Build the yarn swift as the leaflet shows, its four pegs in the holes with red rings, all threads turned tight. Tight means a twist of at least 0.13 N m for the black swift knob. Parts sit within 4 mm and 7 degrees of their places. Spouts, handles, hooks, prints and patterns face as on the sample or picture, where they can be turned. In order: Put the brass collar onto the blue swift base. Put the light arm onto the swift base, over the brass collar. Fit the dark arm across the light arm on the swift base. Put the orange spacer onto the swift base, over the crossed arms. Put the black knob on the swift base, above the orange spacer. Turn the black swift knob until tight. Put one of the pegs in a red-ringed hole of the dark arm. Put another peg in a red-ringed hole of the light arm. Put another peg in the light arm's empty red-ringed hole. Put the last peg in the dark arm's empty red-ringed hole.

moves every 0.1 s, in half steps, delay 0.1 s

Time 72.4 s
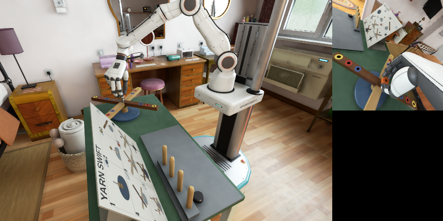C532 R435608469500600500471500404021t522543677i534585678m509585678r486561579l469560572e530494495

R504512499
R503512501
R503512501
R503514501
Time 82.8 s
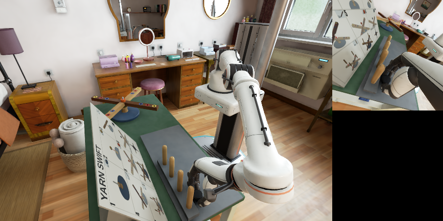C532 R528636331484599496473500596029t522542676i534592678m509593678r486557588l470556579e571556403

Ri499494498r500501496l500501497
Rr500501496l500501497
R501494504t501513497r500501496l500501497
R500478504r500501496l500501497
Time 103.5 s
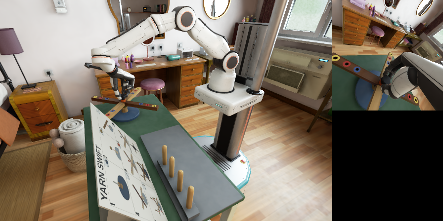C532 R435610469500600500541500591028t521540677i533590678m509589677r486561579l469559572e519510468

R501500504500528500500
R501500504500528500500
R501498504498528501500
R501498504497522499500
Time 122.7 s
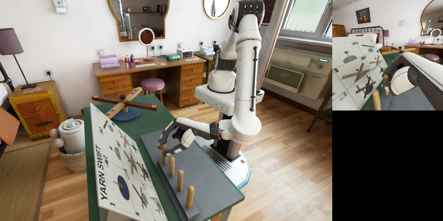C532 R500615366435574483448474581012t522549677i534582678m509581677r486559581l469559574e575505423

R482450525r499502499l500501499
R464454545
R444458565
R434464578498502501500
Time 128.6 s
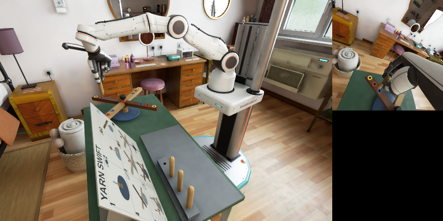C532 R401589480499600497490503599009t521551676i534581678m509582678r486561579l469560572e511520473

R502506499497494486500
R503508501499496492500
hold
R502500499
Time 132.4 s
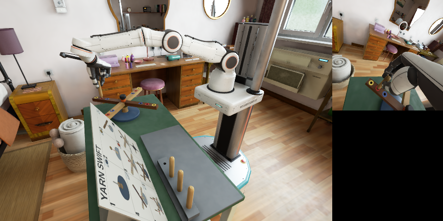C532 R397597482490599510510491599009t521551676i534581678m509582678r486561579l469560572e506533469

R497510503498500494500
R501512502498500494500e478594500
R503514501e486566497
R504516500e496506501
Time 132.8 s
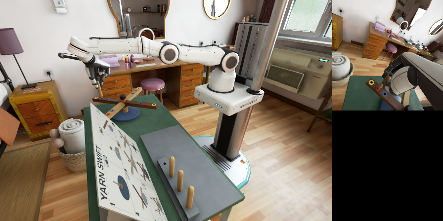C532 R396598482493599508510493599009t521551676i534581678m509582678r486561579l469560572e503547469

hold
hold
hold
R504498500501500502500e506466498
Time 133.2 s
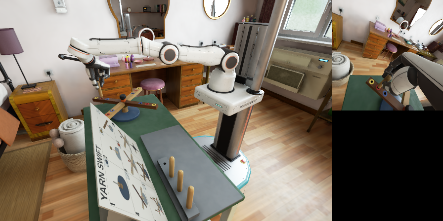C532 R397599482494599508510492599009t521551676i534581678m509582678r486561579l469560572e503547469

R506492500501500504500
R511486500500500506500
R510482498501500508500
R508480499t501510497i499495498m500493497
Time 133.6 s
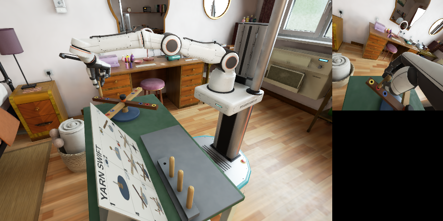C532 R397597482491599509510492599009t521551676i534581678m509582678r486561579l469560572e505536469

R506488498501500502500
R504492500
hold
R503494501
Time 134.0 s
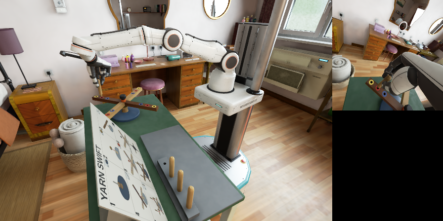C532 R398595482489599510510492599009t522551676i534581678m509582678r486561579l469560572e507530469

hold
hold
R503500501497500499500
R501502504494500496500
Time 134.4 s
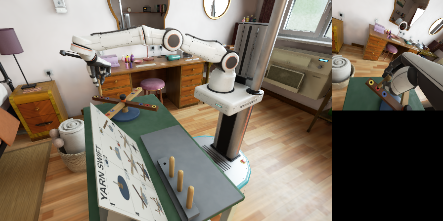C532 R398595482489599509510492599009t522551676i534581678m509582678r486561579l469560572e507531469

R502508506
R503512503497500497500
R502510499
R502504499
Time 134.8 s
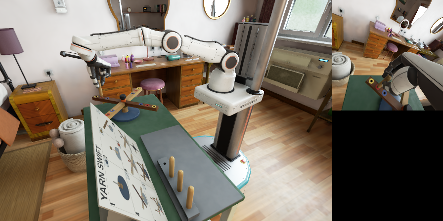C532 R398597482492599506510495599009t522551676i534581678m509582678r486561579l469560572e506533470

R504502500
R507498501
R505498502
R503498503
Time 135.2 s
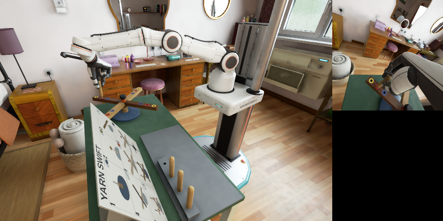C532 R398598482492599506510495599009t522551676i534580678m509582678r486561579l469560572e506532470

R501500504
R499500503
hold
R500498500
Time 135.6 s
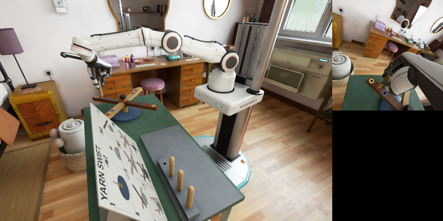C532 R398598482492599506510495599009t522551676i534581678m509581678r486561579l469560572e506534470

R501498497
R503500497
R505500496
hold
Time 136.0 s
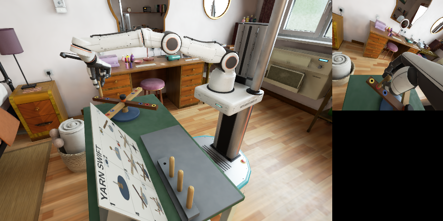C532 R398598482492599506510495599009t522551676i534580678m509581678r486561579l469560572e505535470

R504498500
R503500503
R500502504499500498500
R498506505498500494500
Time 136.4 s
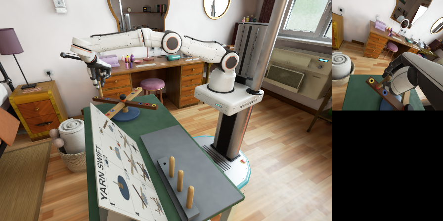C532 R398598482492599506510495599009t522551676i534580678m509581678r486561579l469560572e506534470

R497508503498500494500
R501508502499500496500e480590497
R503508501e486556497
R504508500e496504500
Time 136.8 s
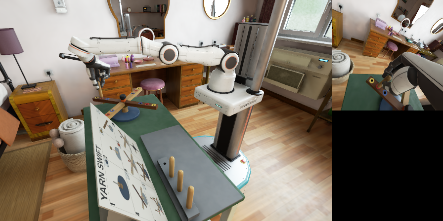C532 R397600482495600505510496599009t522551676i534580678m509581678r486561579l469560572e502547470

Re500482500
hold
hold
hold
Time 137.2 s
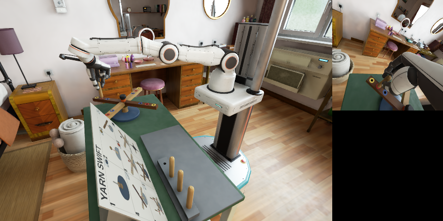C532 R397600482495600505510496599009t522551676i534580678m509581678r486561579l469560572e502547470

R504506500t501520493i498491497m499489495r500500501l501499501
R504510500t503532487i497485494m499483491
R504512499t503535485i496484493m498481490
R504514499r500500499
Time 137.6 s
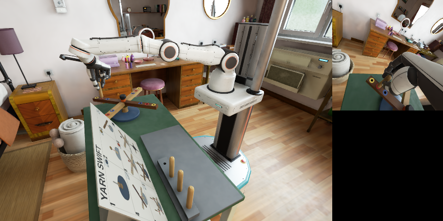C532 R397601483495600505510496599007t522552676i534580677m509581677r486561580l469559573e503544470

R504514499l500500499
R504514499t504533486i497483493
R504512499i497482493m501482491
hold
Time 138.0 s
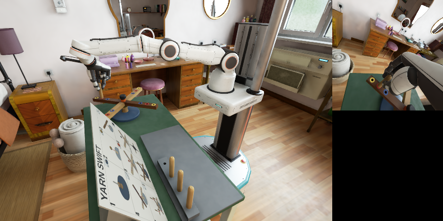C532 R397602482495600505510496599006t522554675i533581677m507580677r486560580l468559572e503543470

hold
hold
R502510499t502532486
R502514499
R502516499
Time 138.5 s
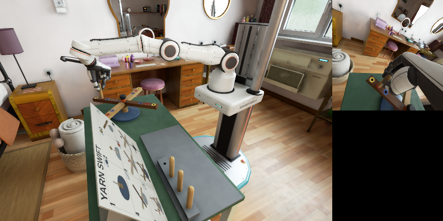C532 R398603482495600505510496599006t522553675i534581677m508580677r486560580l468559572e503543470

R502514499
R504518499
R504522499
Rt503533485m500484492
